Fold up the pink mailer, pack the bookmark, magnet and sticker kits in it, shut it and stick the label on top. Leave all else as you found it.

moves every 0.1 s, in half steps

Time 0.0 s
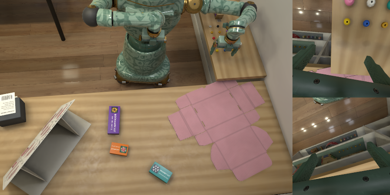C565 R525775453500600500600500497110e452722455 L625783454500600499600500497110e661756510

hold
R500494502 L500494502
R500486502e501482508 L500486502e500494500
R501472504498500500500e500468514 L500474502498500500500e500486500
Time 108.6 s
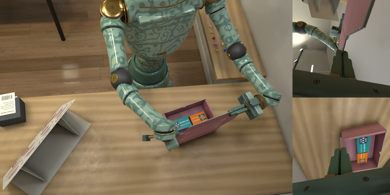C565 R545763323528596508462503593002e489727376 L606741347407500462538497407002e630751435

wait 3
L502498502
hold
hold
R498498502502500502500 L495502519466500487500
R499498504504500501500 L489504534434500473500
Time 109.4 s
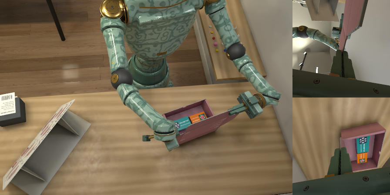C565 R545763323528596509462502593002e489727376 L605741349407500462537479409002e630753436

R499498504504500501500 L487510538421500469500
L488514532419500469500
R496498503 L490520528419500467500
L491524523419502467500
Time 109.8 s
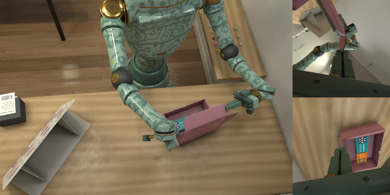C565 R545763323528596510462502592002e490727376 L603744355408500461526426438002e626762441

L493528519419502467500
L494530515419502467500
L496534513419502467500
L497534508421502467500
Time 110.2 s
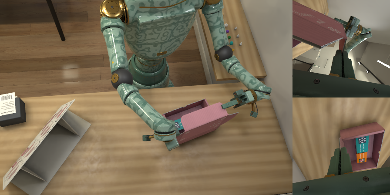C565 R545763323528596510462502592002e490727376 L602750358408499462504400492002e620767442

L500534502421500467500
L502534498421500467500
L503534493421500467500
L503532492425500468500
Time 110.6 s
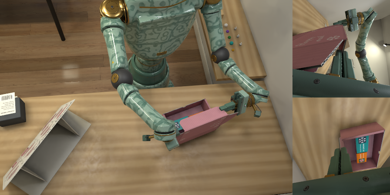C565 R545763323528596510462502592002e490727376 L602756356407499462481414548002e615767439

L501522494453500478500
hold
hold
hold
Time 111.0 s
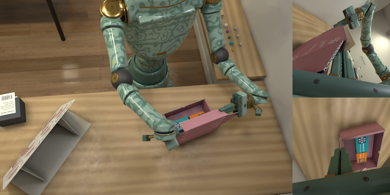C565 R545763323528596510462502592002e489727376 L603757356407499462476424560002e614766438

L503498508523500509518
L512490516549500517525e514508514
L538480527566498523500
L561476530574492524500
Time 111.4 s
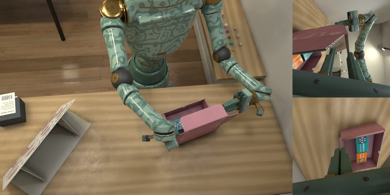C565 R545763323527596511462500593002e490727376 L608755359408502461486405528027e617767441

L557480516577476513500
L538486497577464499500
L524490486576456491500
L522492485575454489503e536488515
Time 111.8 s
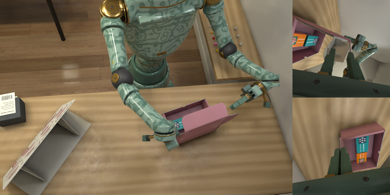C565 R545763323527596511462500593002e490726376 L616752359422528444488406469027e627768448

L523494489573452488500e543470502
L523494491575452485500e549450489
L523492493575454485500
L522492495575454487500
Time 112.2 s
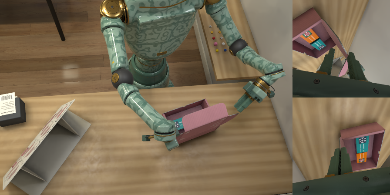C565 R545763323527596510462501593002e490727376 L620751357446566447500437422030e637758446

L522492497575452487500
L522490499575452485500
L520490501571456486500
L514498502565460487500
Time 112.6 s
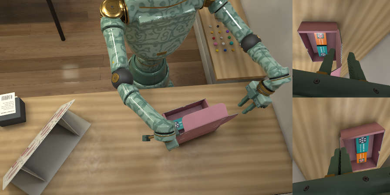C565 R545763323527596511462501593002e490727376 L625750356467591475526483405030e642736436

L504518501547470491500
L494538499527482494497
L485556496512492498497
L481560495504498499497
